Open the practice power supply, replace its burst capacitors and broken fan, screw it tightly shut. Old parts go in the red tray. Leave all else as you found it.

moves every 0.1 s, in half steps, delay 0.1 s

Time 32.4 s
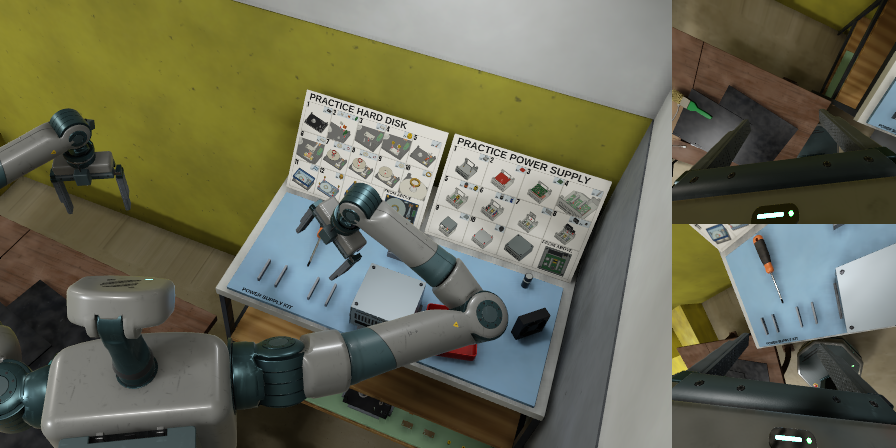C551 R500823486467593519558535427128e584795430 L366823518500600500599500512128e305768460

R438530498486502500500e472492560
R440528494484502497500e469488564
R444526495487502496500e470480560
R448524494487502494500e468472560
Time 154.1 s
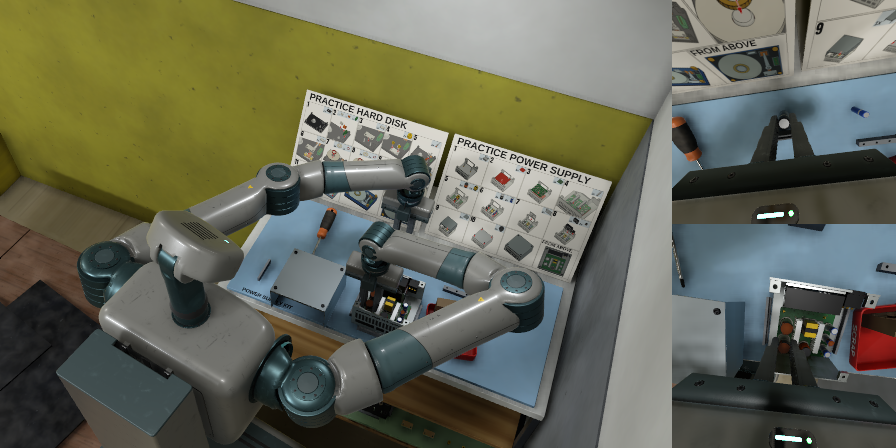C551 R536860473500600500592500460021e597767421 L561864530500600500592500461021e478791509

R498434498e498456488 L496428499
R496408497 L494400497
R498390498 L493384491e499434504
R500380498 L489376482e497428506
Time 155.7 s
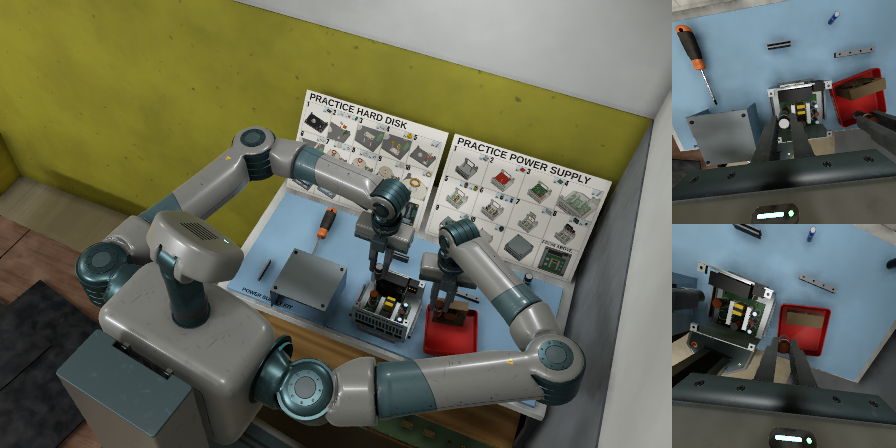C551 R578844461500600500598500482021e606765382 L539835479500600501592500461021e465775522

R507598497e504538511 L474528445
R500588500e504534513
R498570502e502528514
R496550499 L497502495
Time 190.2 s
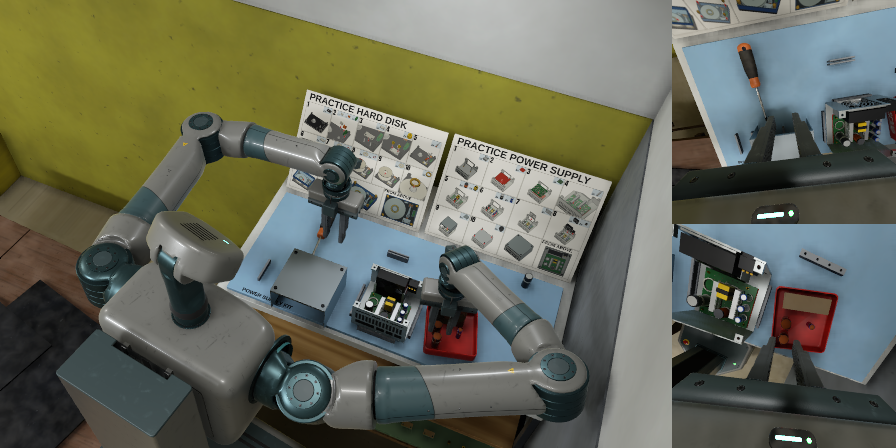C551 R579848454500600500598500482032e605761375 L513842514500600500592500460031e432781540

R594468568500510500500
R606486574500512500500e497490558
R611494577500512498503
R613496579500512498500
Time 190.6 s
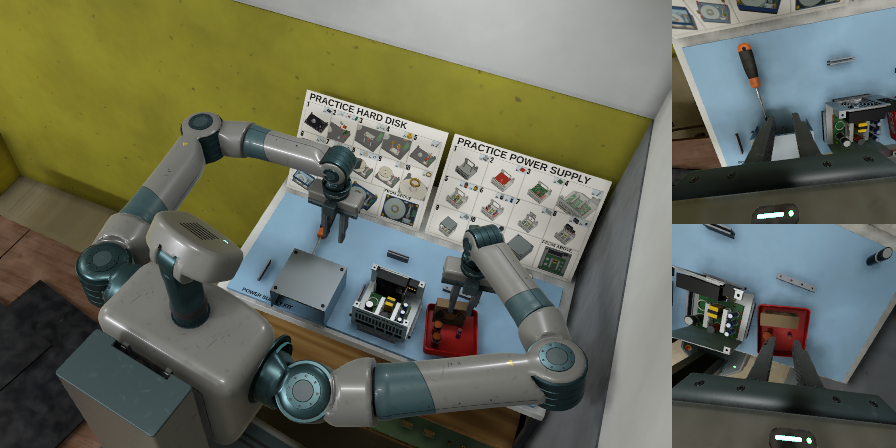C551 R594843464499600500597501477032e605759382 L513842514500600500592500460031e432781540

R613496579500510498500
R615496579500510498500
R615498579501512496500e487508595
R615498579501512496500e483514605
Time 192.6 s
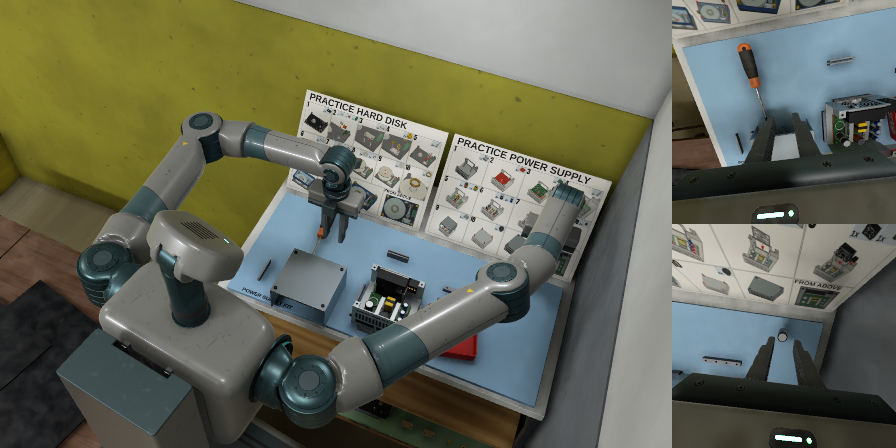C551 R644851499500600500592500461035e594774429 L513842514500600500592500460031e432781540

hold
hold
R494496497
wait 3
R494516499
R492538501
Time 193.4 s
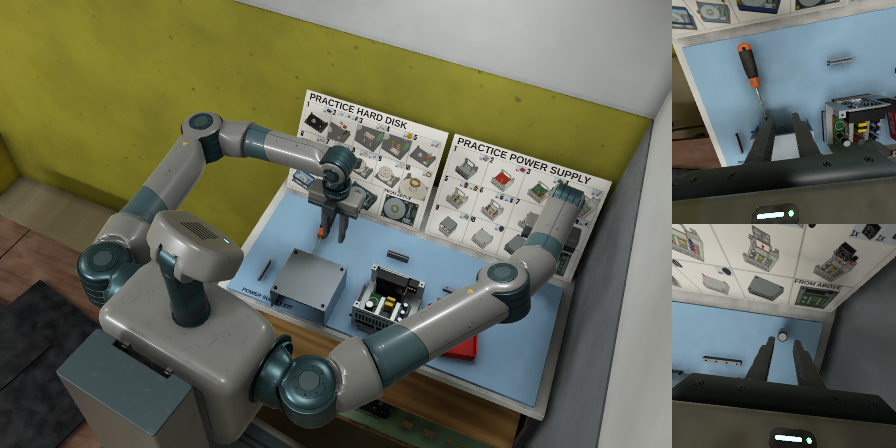C551 R644851498500600500592500461035e594774429 L513842514500600500592500460031e432781540

R492554501
R492558501
R494554501
R494544499500500500500e488530524
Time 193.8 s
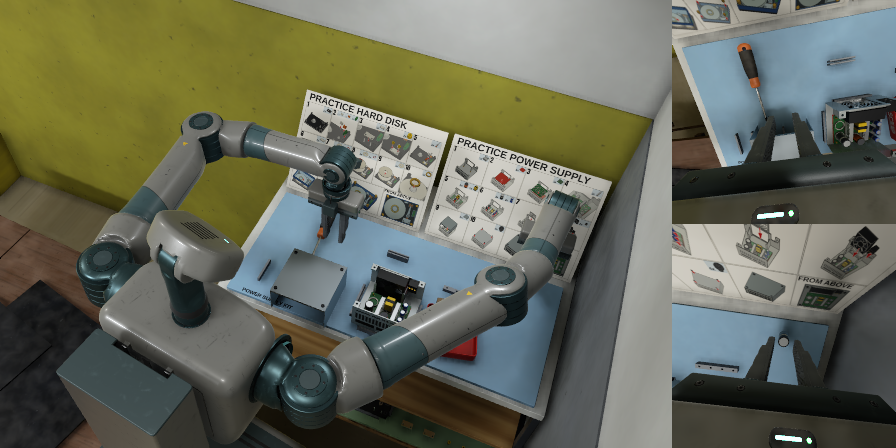C551 R644860499500600500592500461035e594779430 L513842514500600500592500460031e432781540

R494528499
hold
hold
hold
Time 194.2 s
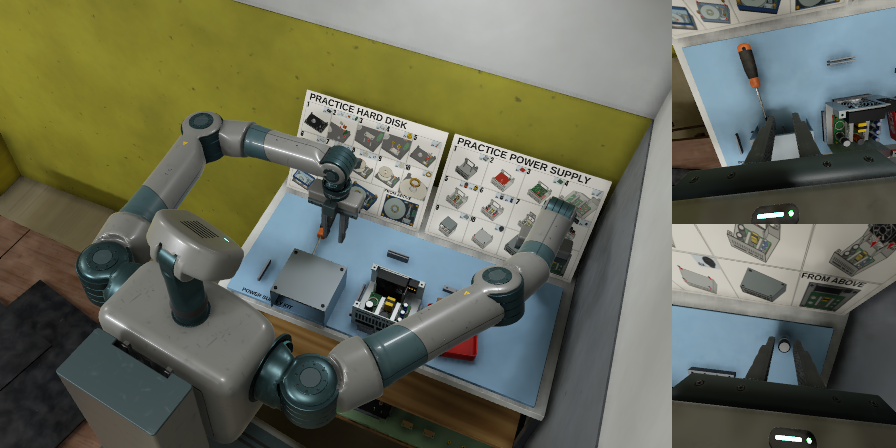C551 R643864499500600500592500461035e593780431 L513842514500600500592500460031e432781540

R496498497
hold
R496498497500500500480
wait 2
R496496497
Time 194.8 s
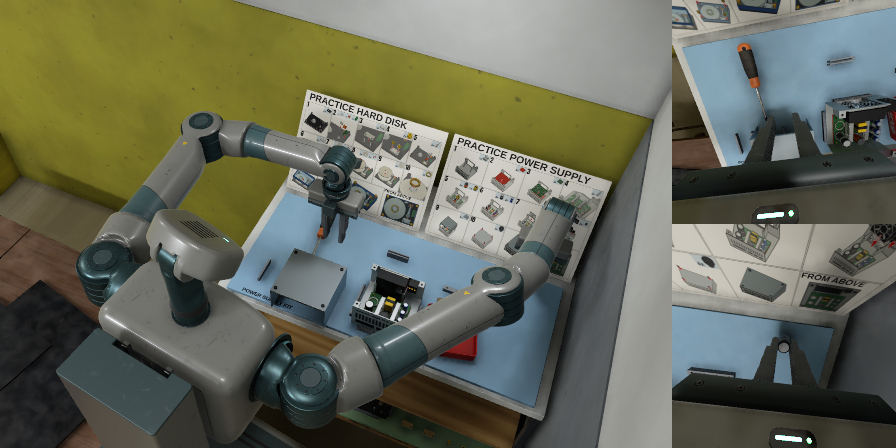C551 R643864499500600500592500461021e593781431 L513842514500600500592500460031e432781540

R496492497
R496472497
R496446497
R496416497
R492394497
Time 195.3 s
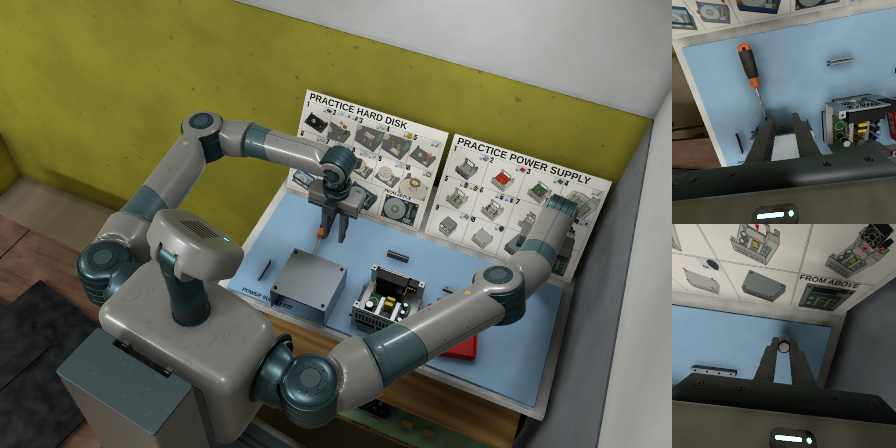C551 R644858499500600500592500461021e593777430 L513842514500600500592500460031e432781540

R486382498
R475380494e498432486
R447402489
R418428483
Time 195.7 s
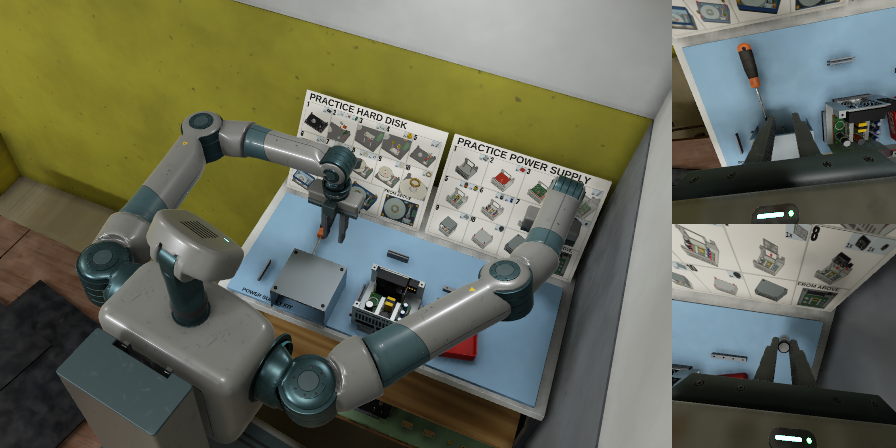C551 R641841499500600500592500461021e595766426 L513842514500600500592500460031e432781540

R388458478
R371478473
R359490471e516464438
R353496472e510468449
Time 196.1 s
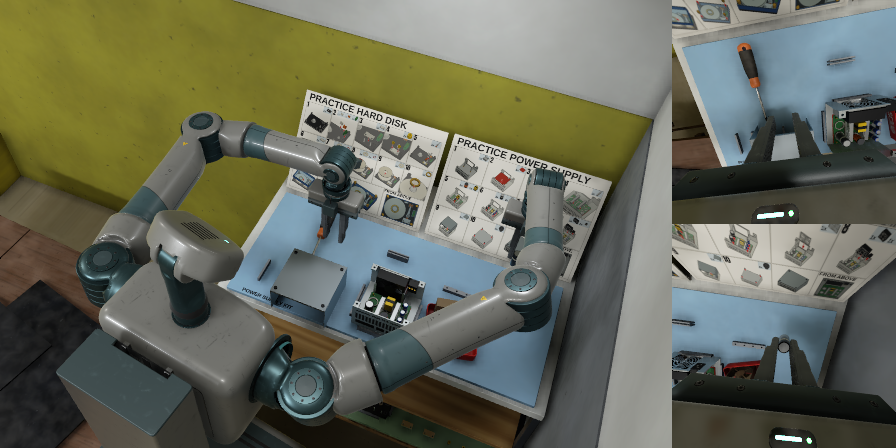C551 R623836495501600500592499461021e598758414 L513842514500600500592500460031e432781540

R349496471e506470462
R349498471e503476472
R349498471
R349500471
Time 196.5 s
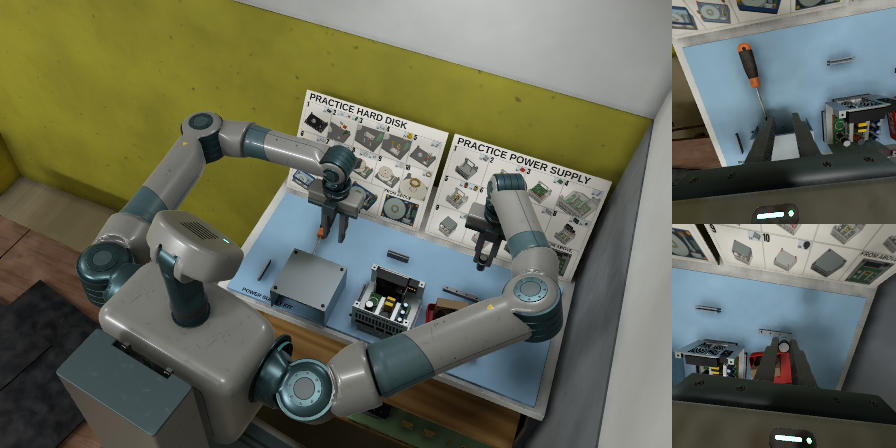C551 R600836491501600500592499461021e599753407 L513842514500600500592500460031e432781540

R349500471
R349500471e490478513
R350498474
R350498474
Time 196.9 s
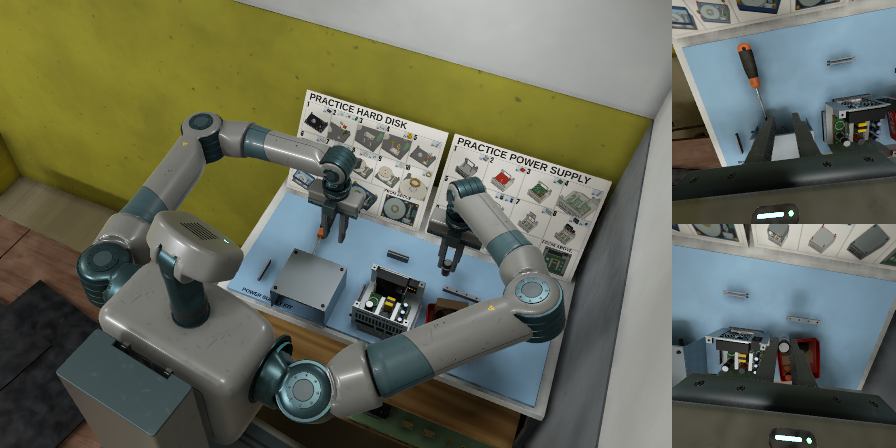C551 R578836487501600500592499461021e598750407 L513842514500600500592500460031e433781540

R350500474
R351500472
R353498472e471476552
R359498473e469474556
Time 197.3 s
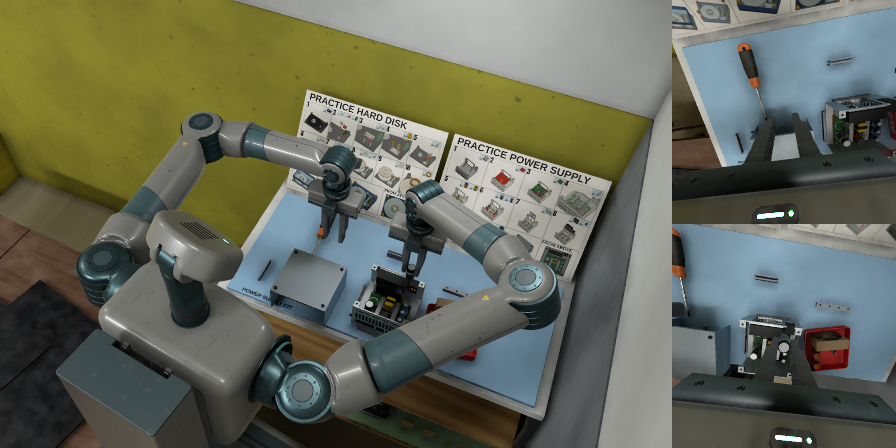C551 R555836483501600500592499461021e595746412 L513842514500600500592500460031e433781540

R384508479
R419522485
R455526491
hold
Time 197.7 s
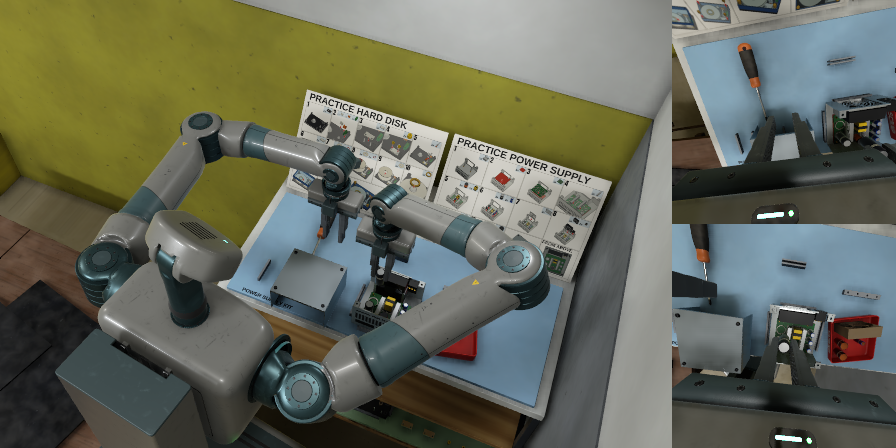C551 R540838481500600500592500461021e592744419 L513842514500600500592500460031e433781540

hold
hold
R496498499
hold
hold
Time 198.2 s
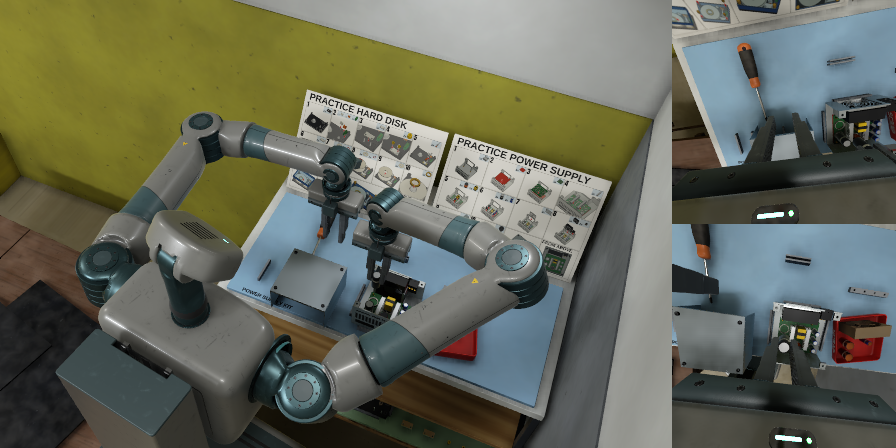C551 R539839481500600500592500461021e592745420 L513842514500600500592500460031e433781540

hold
hold
hold
R500498500
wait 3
R498520500
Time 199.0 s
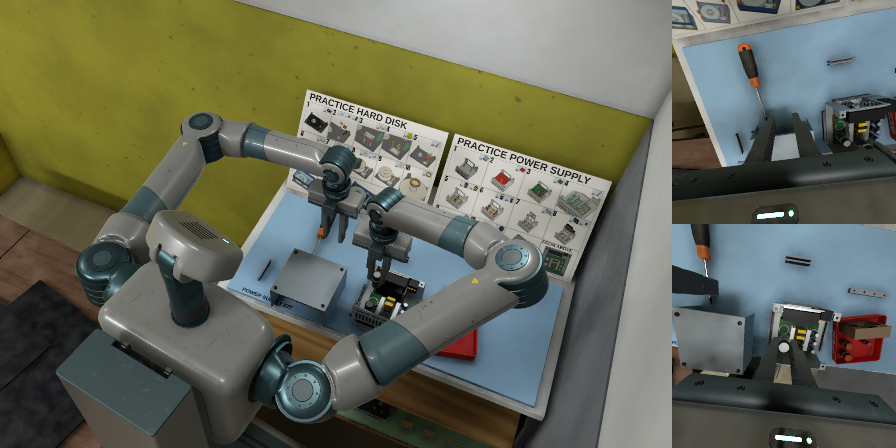C551 R540840481500600500592500461021e592745420 L513842514500600500592500460031e433781540

R498542500502500502500
R498566498
R500578498e505546521
R500580498
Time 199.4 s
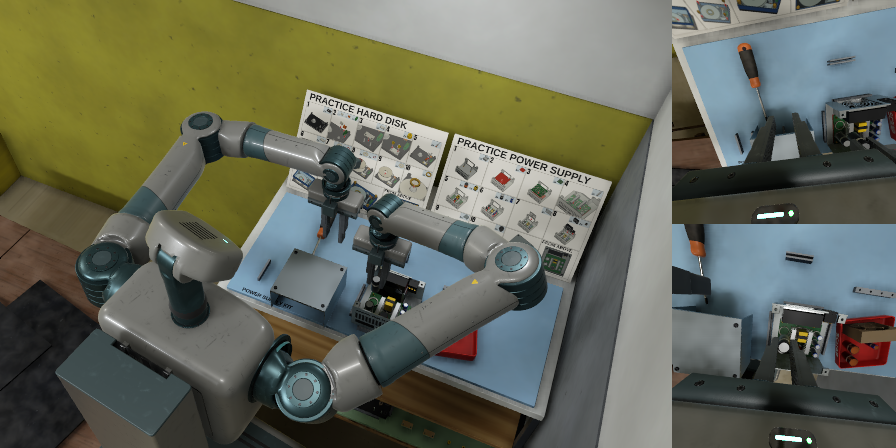C551 R540848481499600500592501461021e593750421 L513842514500600500592500460031e433781540

R498574500
R496556499
R498538500
R498526500
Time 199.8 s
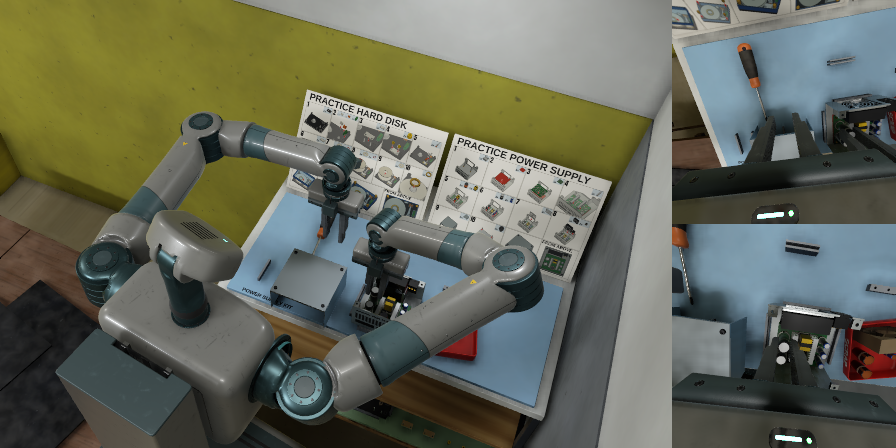C551 R540858481499600500592501461021e593755424 L513842514500600500592500460031e433781540

R498520498
hold
hold
hold
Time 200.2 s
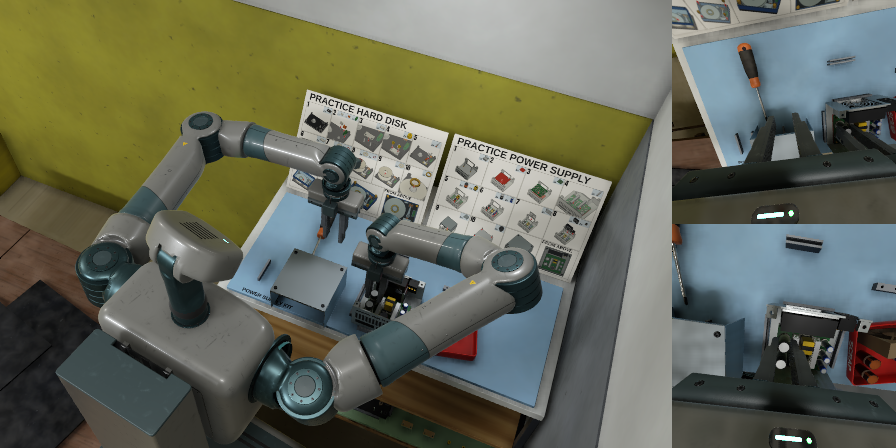C551 R540861481499600501592501461021e593757425 L513842514500600500592500460031e433781540

R498504500
R498508500
R498514500
R500516498
R500518498
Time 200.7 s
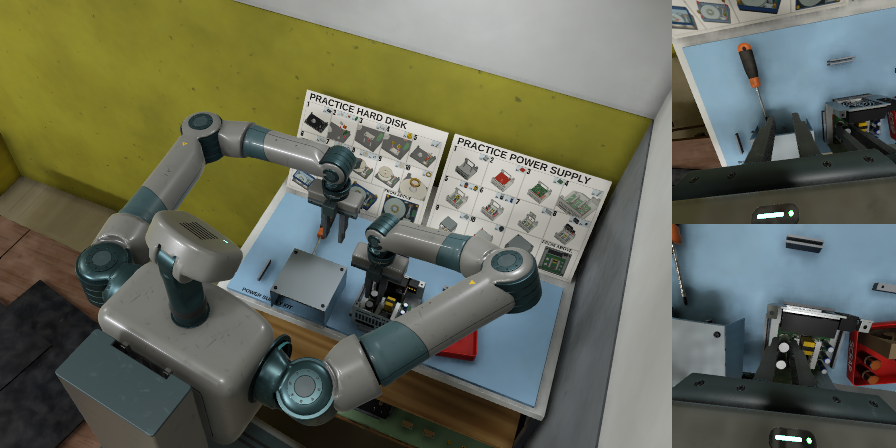C551 R540861481499600501592501461021e593757425 L513842514501600500592500460031e433781540

R500520498
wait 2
R500516498
R500510498
R500508498
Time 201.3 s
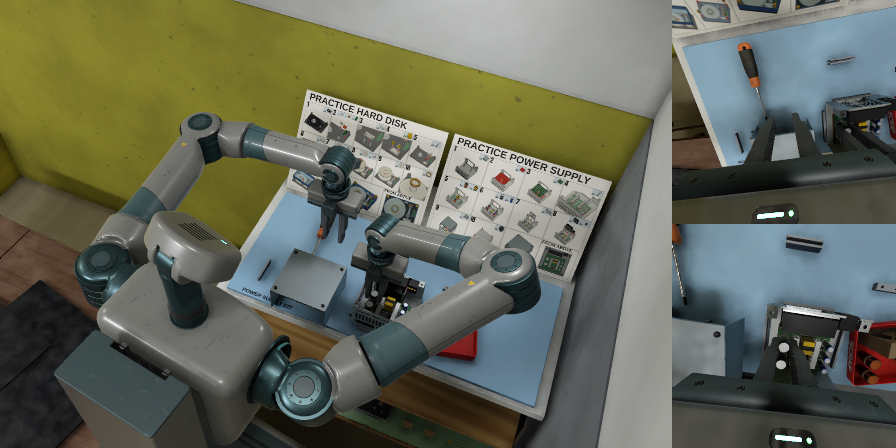C551 R540861481499600501592501461021e593758425 L513842514501600500592500460031e433781540

R500504498
hold
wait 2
R498498500500500500500
hold
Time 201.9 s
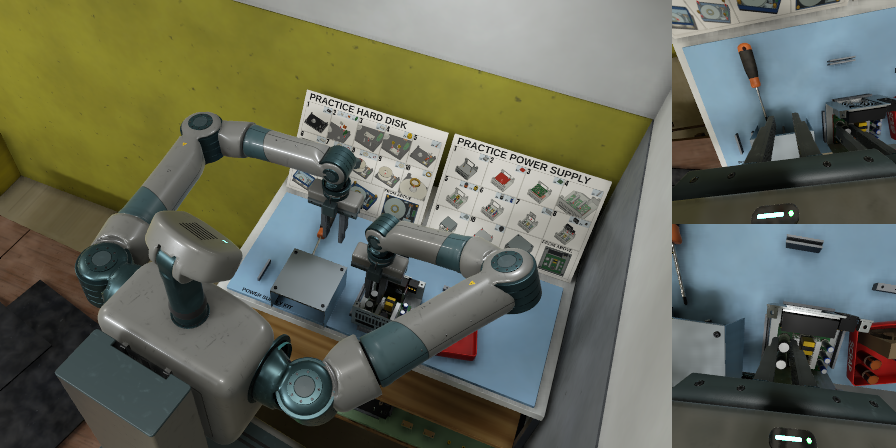C551 R540861481499600501592501461021e593757425 L513842514500600500592500460031e433781540

hold
hold
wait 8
R498498500500500500511
hold
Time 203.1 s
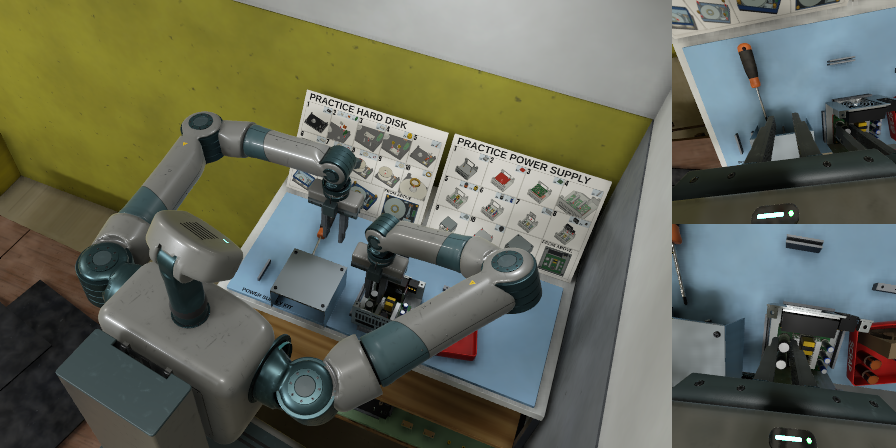C551 R540861481499600501592501461021e593757425 L513842514500600500592500460031e433781540

hold
hold
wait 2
R498478498 L490498496500508500504
R498454498 L483498491500516500512
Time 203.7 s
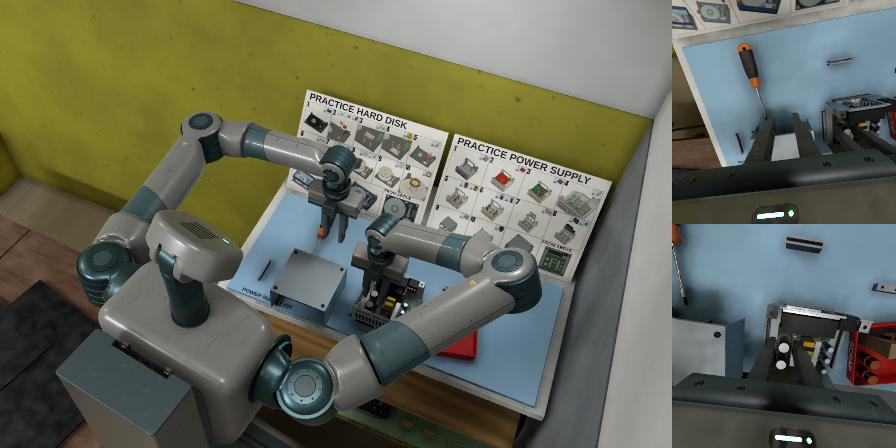C551 R540860481499600501592501461032e593757425 L513842514500600500591500459036e432781540

R498420498 L472500487500530500500
R496400499500496500509 L462500482500542500511
R490404498498482500500 L453502478500554500500
R482426497498466500515e491462494 L448502473500562500511
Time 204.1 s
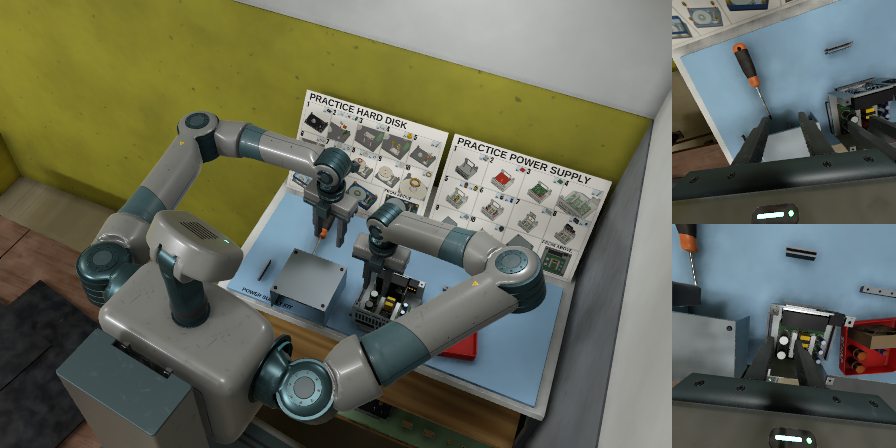C551 R539847481499600501593501463041e593750421 L508842512500600500582500442054e429782541

R474458496498448500500e489478508 L442502472500568500500
R468480495500436500511 L440502470500570500510
R467494493500428500500 L438502472500572500500
R465500492500426500511 L440502470500572502511
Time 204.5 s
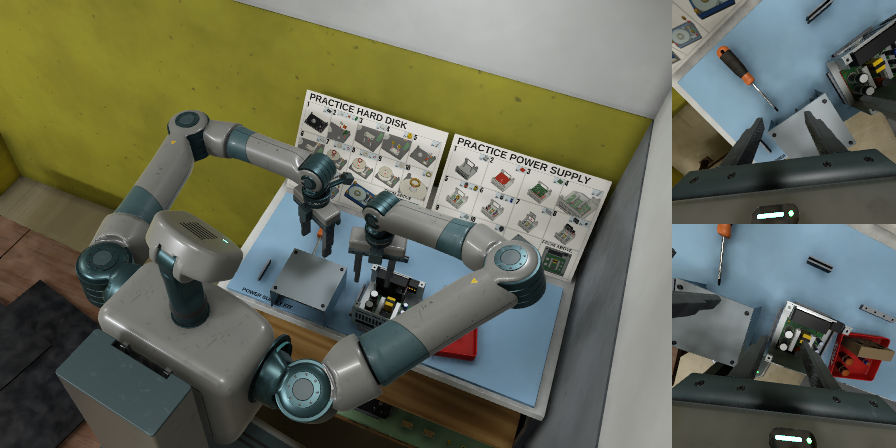C551 R535842480499600500600501493063e592748422 L500843508501600500555500416076e423783543

R465502492500424498500 L440502470500572502500
R464502494500426498512e490508527 L440502470500572502511
R466502495500424498500e490506525 L438502472500572502500
R466502495500426500511e488506524 L438502472500570500510
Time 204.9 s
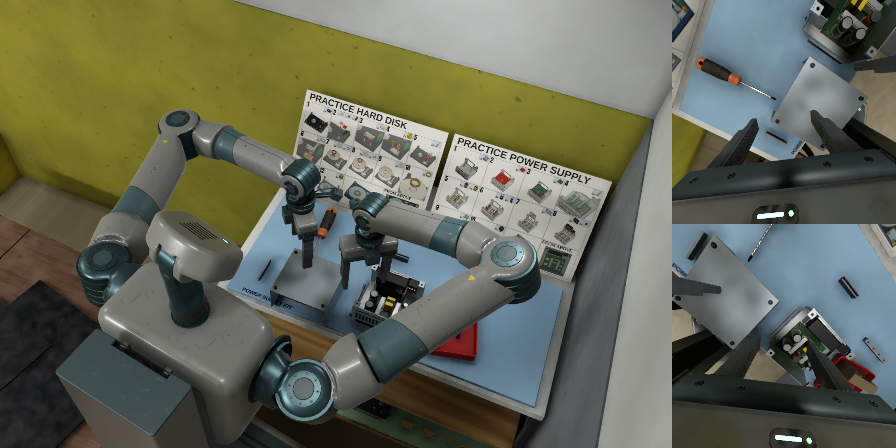C551 R530843480500600500594500533086e590749426 L490843503500600500519500402098e417783544

R466504495500424500500e490508525 L440502470500570500500
R466502495500426500511 L442502470500568500507
R466502495500426500500 L448502473500562502500
R467502493500428500507 L453502478500554502503
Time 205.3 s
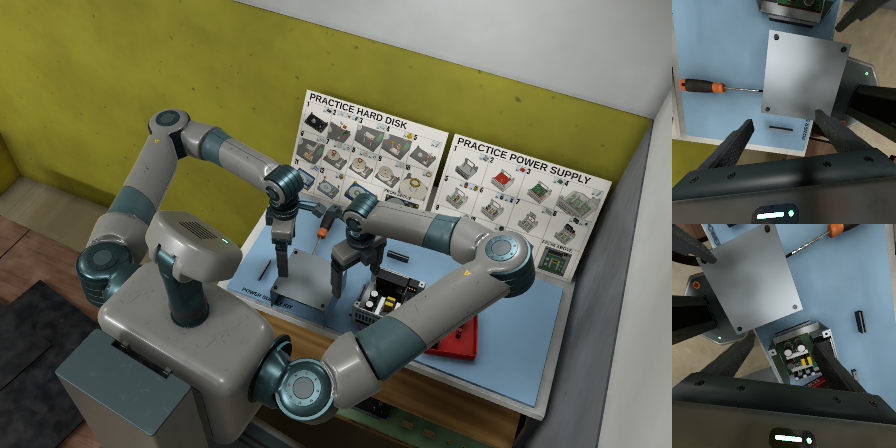C551 R525843479500600500574500568108e589750429 L481844499501600500482501402115e411784545

R469502493500432500500 L464502482500542502500
R473502494502442500503 L474500488500530500500
R478500496502454500500 L483500491500518500500
R484500497500468500500
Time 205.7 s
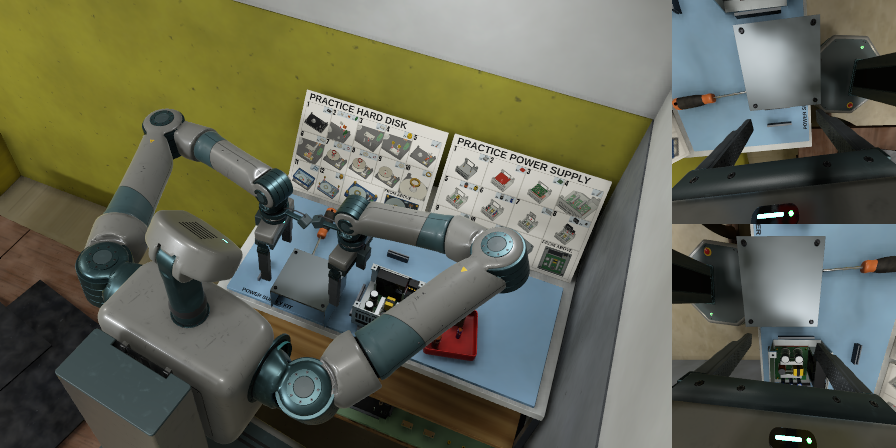C551 R521844478500600500547500588118e588751432 L477844497500600500463501407118e408785546

R490500498500480498500e492498511
Re495498507 L498498498
hold
hold
